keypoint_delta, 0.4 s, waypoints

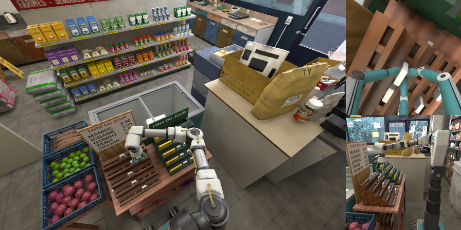R -251 1001 433, -7 99 11, 50 13 -85, 9, tips 0 -13 200, 7 6 200, -8 6 200. Base. Camera 1186, 0 76 65, 100 0 0

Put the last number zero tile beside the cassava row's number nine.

R530430520504501492496499508t500519493i489487493m513487493 B500501500
